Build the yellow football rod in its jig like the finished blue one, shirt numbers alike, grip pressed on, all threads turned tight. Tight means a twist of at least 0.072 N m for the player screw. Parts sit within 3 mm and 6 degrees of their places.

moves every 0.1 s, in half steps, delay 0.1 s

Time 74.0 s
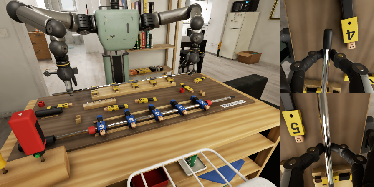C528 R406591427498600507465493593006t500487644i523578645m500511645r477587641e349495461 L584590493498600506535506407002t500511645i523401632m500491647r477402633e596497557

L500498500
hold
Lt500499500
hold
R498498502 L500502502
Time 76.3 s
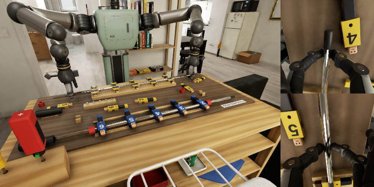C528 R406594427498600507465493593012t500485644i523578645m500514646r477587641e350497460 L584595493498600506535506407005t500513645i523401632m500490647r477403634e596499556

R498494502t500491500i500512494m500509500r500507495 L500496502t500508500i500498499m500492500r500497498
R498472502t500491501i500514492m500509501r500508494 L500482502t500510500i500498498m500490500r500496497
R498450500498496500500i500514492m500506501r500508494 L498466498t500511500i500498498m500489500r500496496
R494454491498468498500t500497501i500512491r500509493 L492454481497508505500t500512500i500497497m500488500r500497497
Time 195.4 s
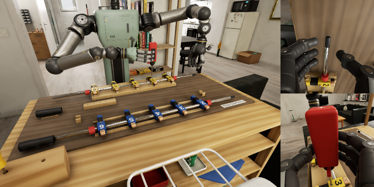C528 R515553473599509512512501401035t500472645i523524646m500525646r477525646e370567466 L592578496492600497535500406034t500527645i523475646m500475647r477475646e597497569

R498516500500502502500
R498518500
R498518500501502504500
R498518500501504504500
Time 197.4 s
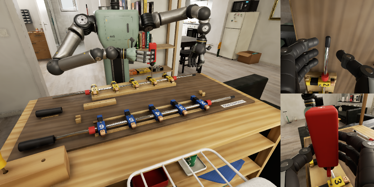C528 R515554473599508505505501400035t500472645i523524646m500524646r477525646e370570468 L592578496492600497535500406034t500527645i523475646m500475647r477475646e597497569

R498518502500502502500
R498518500500504502500
hold
R498516500501502504500
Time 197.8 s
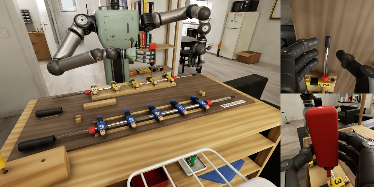C528 R515554473600508504504501400035t500472645i523524646m500524646r477525646e370570469 L592578496492600497535500406034t500527645i523475646m500475647r477475646e597497569

R498516500501502504500
hold
R498498500500500500500
hold
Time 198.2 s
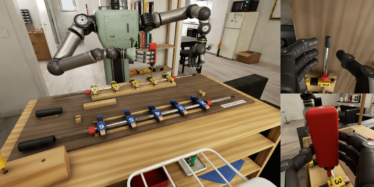C528 R515554473600508504504501400035t500472644i523524646m500525646r477525646e370570469 L592579496492600497535500406034t500527645i523475646m500475647r477475646e597497569

hold
hold
hold
R499498496500490500500
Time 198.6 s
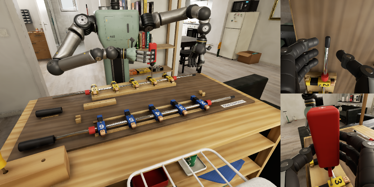C528 R515554473599508506505501400035t500473644i523525646m500525647r477526647e370570468 L592579496492600497535500406034t500527645i523475646m500475647r477475646e597497569

R499498494500476500500
R499494494500476498500
R498488498500482498500
R498480500500486498500
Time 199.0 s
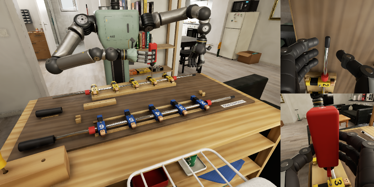C528 R515554472597508521521501402035t500472644i523525646m500525646r477525646e371566465 L592579496492600497535500406034t500527645i523475646m500475647r477475646e597497569

R501476504500490500500
R523480511500498500500
R550486520500506500500
R577488534500512500500
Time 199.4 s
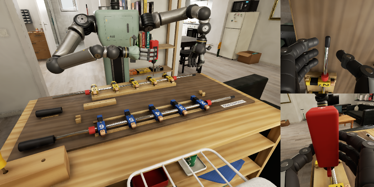C528 R518550473596508525525501403035t500472644i523524646m500525646r477525646e375564462 L592578496492600497535500406034t500527645i523475646m500475647r477475646e597497570

R596486542500516500500e603524493
R591486539500514502500
R573492533500512502500
R544502521500508500500
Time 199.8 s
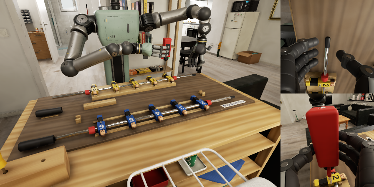C528 R538548481598509516516502401035t500472644i523524646m500525646r477525646e395569460 L593579496492600497535500406034t500527645i523475646m500475647r477475646e597497570

R519512512
R503508503500502500500
hold
hold
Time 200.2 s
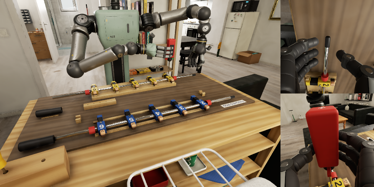C528 R543550482599510513513502401035t500472644i523524646m500525646r477525646e402572462 L592578496492600497535500406034t500527645i523475646m500475647r477475646e597497569

hold
R498500502500500498500
R498504502
R497508503
R496506501
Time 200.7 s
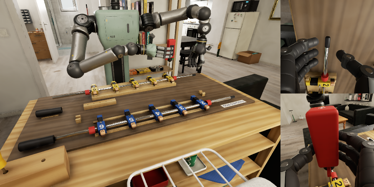C528 R543551483599509513513502401035t500472644i523524646m500525646r477525646e402573463 L592579496492600497535500406034t500527645i523475646m500475647r477475646e597497569

R496508501
R496508501
hold
hold
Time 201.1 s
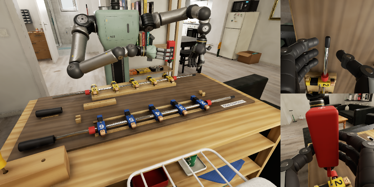C528 R543553483599509513513502401035t500472644i523524646m500525646r477525646e401574464 L592579496492600497535500406034t500527645i523475646m500475647r477475646e597497569

R498500502
R498504502
R498510502500502500500
R496514501
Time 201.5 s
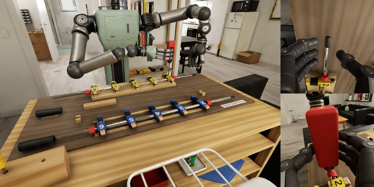C528 R543553483599509513513501401035t500472644i523524646m500525646r477525646e401574464 L592579496492600497535500406034t500527645i523475646m500475647r477475646e597497569

R496516501500502500500
R498516500
R500518502500502502500
R500518502501502504500
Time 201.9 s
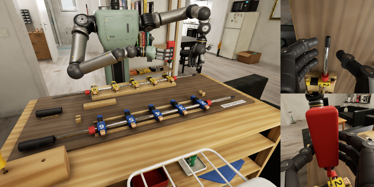C528 R543553483599507511511501401035t500472644i523524646m500525646r477525646e400575465 L592579496492600497535500406034t500527645i523475646m500475647r477475646e597497569

R498518502501502504500
hold
R498518500500502502500
hold
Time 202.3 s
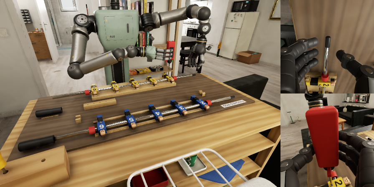C528 R543553483599507510510501401035t500472644i523524646m500525646r477525646e401576466 L592579496492600497535500406034t500527645i523475646m500475647r477475646e597497569

R498516502501502504500
R498516502501502504500
hold
R498518500500502502500
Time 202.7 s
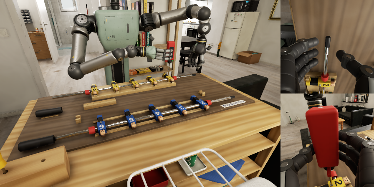C528 R543554483599507509509501400035t500472644i523524646m500525646r477525646e401576466 L592579496492600497535500406034t500527645i523475646m500475647r477475646e597497569

R498518500500504502500
hold
R498516502501502504500
hold
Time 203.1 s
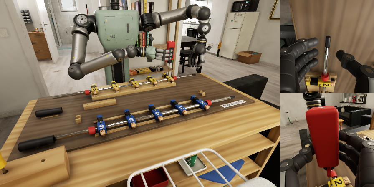C528 R543554483599507507507501400035t500472644i523524646m500525646r477525646e401577467 L592578496492600497535500406034t500527645i523475646m500475647r477475646e597497569

R498518500500502502500
R498518502500502502500
hold
R498518502501502504500
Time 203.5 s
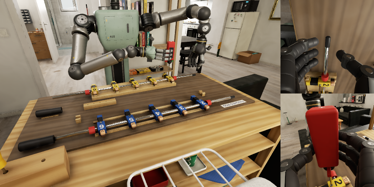C528 R543554483600507506506501400035t500472644i523524646m500525646r477525646e401577467 L592578496492600497535500406034t500527645i523475646m500475647r477475646e597497569

hold
R496516501500502502500
R496518501500504502500
R498498500500500500500
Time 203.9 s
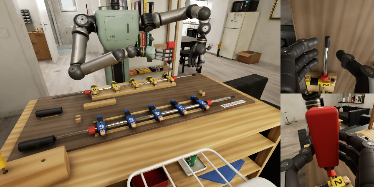C528 R543554483600507505505501400035t500472644i523524646m500525646r477525646e401578468 L592579496492600497535500406034t500527645i523475646m500475647r477475646e597497569

hold
Rm500474490
hold
hold
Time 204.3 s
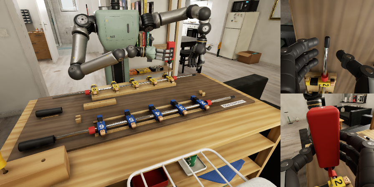C528 R543554483599507507507501400035t500473644i523525646m500525647r477526647e401577467 L592579496492600497535500406034t500527645i523475646m500475647r477475646e597497569

R500498498500488500500
R501498496500474500500
R501492494502474500500
R499488496502482498500
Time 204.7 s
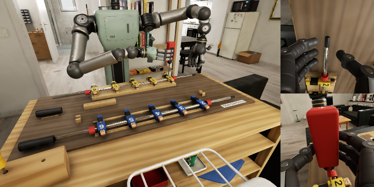C528 R543554482598508520520501402035t500472644i523525646m500525646r477525646e401574464 L592579496492600497535500406034t500527645i523475646m500475647r477475646e597497569

R498480500500488498500
R494476499500490498500
R481482480500500500500
R465490455500510500500e463488492
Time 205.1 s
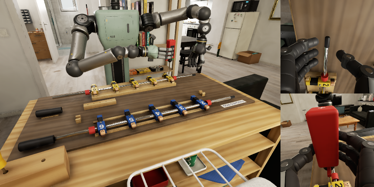C528 R543551482596507528528502404035t500472644i523524646m500525646r477525646e402570461 L592579496492600497535500406034t500527645i523475646m500475647r477475646e597497570

R445494430500518500500e439490495
R431492411500524498500e424490501
R424494400500528500500
R426492400500528500500
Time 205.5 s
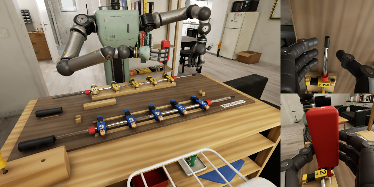C528 R531550465599508514514502401035t500472644i523524646m500525646r477525646e389568460 L592579496492600497535500406034t500527645i523475646m500475647r477475646e597497569

R426494400500526500500
R426494400500526500500
R426494400500528500500
R426494400498528500500e443478511
